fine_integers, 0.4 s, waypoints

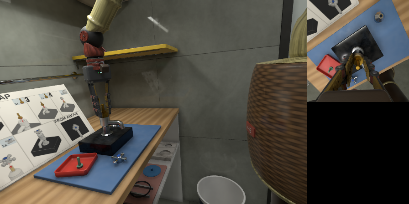R 712 -76 978, 0 -1 -100, -60 -80 0, 28. Base. Camera 366 474 1131, 23 -95 -21, -97 -22 -9
71179,-7574,97793,29766,-9934,81,2802,0,0,0

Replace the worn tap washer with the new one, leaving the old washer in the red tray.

71170,-7435,97724,25908,-17847,80,1638,45,32,0
